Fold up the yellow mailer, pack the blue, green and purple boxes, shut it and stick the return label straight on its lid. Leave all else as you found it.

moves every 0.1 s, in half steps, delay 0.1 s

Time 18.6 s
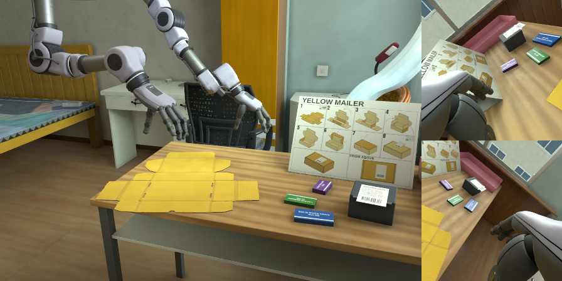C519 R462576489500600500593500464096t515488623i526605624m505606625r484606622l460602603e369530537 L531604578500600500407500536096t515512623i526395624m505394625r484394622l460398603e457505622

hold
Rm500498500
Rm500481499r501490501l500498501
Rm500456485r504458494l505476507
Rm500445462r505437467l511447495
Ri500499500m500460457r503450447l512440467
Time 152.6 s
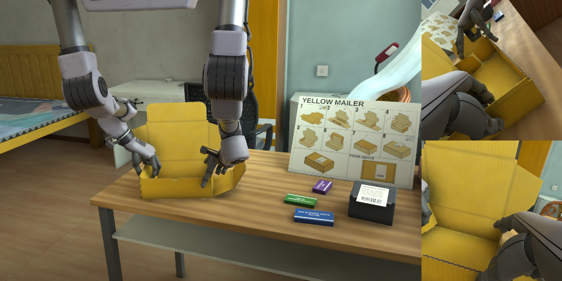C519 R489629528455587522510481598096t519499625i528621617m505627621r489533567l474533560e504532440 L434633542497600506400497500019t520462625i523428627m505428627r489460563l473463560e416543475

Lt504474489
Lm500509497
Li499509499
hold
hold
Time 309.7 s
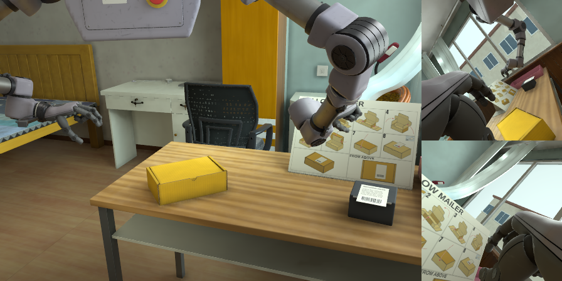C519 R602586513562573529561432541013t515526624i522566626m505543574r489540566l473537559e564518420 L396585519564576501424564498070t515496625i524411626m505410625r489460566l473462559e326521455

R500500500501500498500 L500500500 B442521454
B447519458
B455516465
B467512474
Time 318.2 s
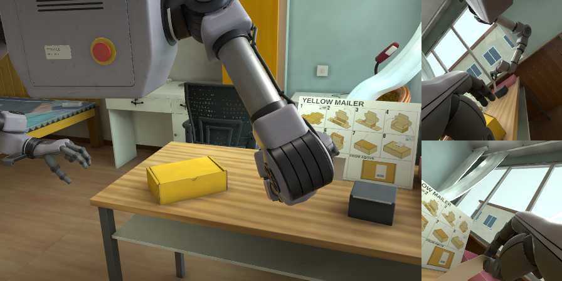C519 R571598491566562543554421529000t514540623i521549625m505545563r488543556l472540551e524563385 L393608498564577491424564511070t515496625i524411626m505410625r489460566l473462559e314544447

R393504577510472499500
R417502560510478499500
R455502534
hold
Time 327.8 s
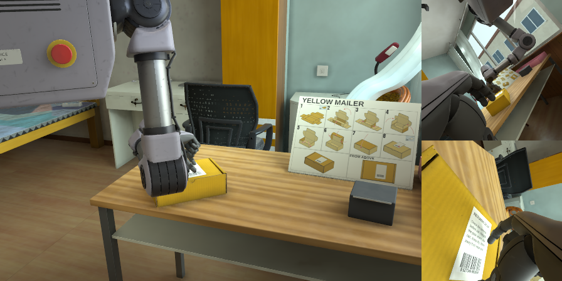C519 R478619532555583497507498600040t515509625i524584625m505544574r489540566l473538559e467582430 L340608453560577524429564472070t515496625i524411626m505410625r489460566l473462559e298544370

R490508510
R495520513
R499532509
R500528500
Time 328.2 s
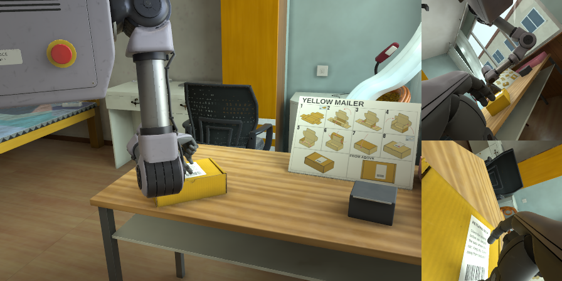C519 R476622534552585502510492599040t515509625i524584625m505544574r489540566l473538559e467582431 L340608453559577524429564472070t515496625i524411626m505410625r489460566l473462559e298544370

Rt501497500
R500504493t502502500i500497501
R500488496t502507500i500493500m500500497r500500497l500500498
R496484511498500499500t501508500i499491500
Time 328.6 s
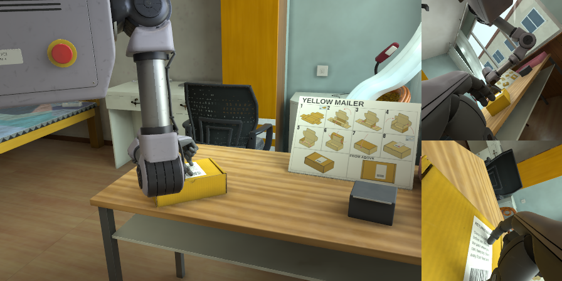C519 R476623534552585502510491599039t515509625i524582626m505544574r489540566l473538559e466582430 L340608453560577524429564472070t515496625i524411626m505410625r489460566l473462559e298544370

R488488532t500499500i500504500m500500501r500500501l500500501
R487508534
R493528517
R499528502
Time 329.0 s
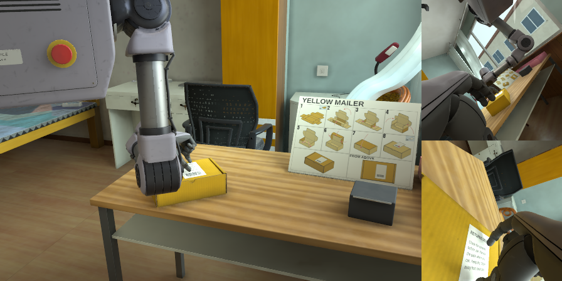C519 R474622540553585502510492599038t515510625i524582626m505544574r489540566l473538560e465583436 L340608454559577524429564472070t515496625i524411626m505410625r489460566l473462559e298544370

R501518494
R501506494i500503500
R502490492
R501484494497500501500i500503501
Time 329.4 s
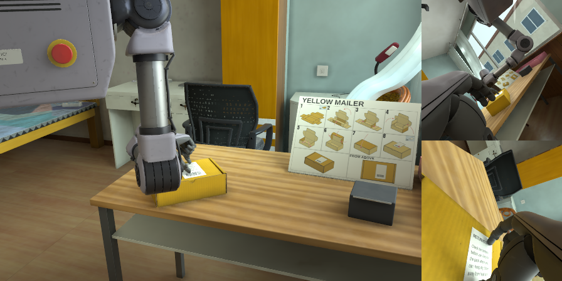C519 R474623540553585502510491599039t514509624i524583625m505544574r489540566l473538560e464583436 L340608453560577524429564472070t515496625i524411626m505410625r489460566l473462559e298544370

hold
Ri500499500
hold
hold
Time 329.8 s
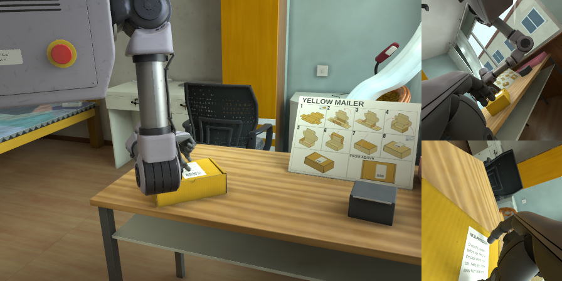C519 R474621539553585502510492599040t515509625i524583626m505544574r489540566l473538560e464583436 L340608453559577524429564472070t515496625i524411626m505410625r489460566l473462559e298544370

hold
R507462481t500497500i500504500
R514424460t500493500i501507500
R520406449t500490500i501510500
R519410451t500489500i501510500
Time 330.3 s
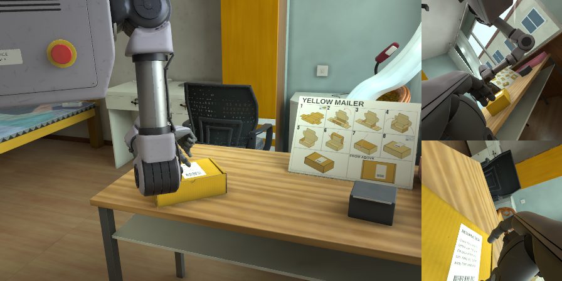C519 R476611534552585502510492599047t515505625i524588626m505544574r489540566l473538560e465582430 L340608453560577524429564472070t515496625i524411626m505410625r489460566l473462559e298544370

R517422459t500492500i501508500
R512442468
R507466481
hold
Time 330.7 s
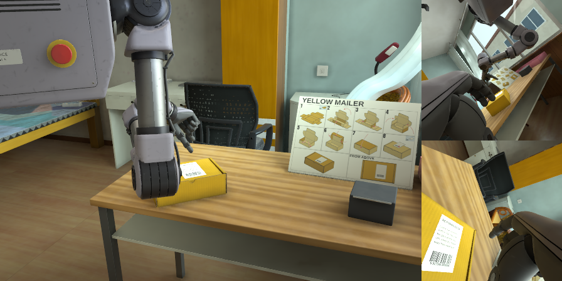C519 R479596526552585502510492599061t515495625i525598626m505544574r489540566l473538560e464581425 L340608453560577524429564472070t515496625i524411626m505410625r489460566l473462559e298544370

hold
hold
hold
hold
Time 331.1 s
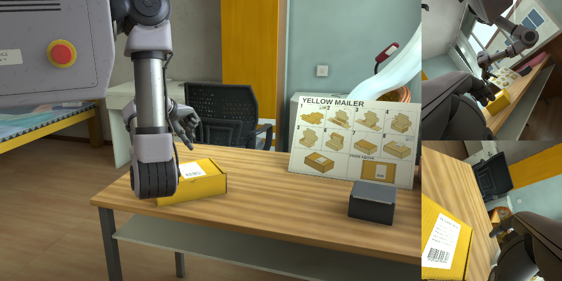C519 R479595526553585502510492599062t515495625i525598626m505544574r489540566l473538560e464581426 L340608453560577524429564472070t515496625i524411626m505410625r489460566l473462559e298544370

hold
hold
hold
hold
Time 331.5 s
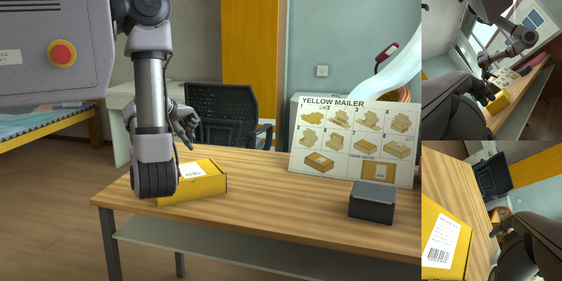C519 R479595526553585502510492599062t515495625i525598626m505544574r489540566l473538560e464581426 L340608453559577524429564472070t515496625i524411626m505410625r489460566l473462559e298544370

hold
hold
hold
hold
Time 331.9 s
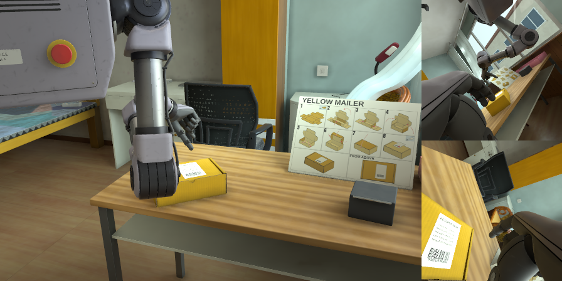C519 R479595526553585502510492599062t515495625i525598626m505544574r489540566l473538560e464581426 L340608453559577524429564472070t515496625i524411626m505410625r489460566l473462559e298544370

done
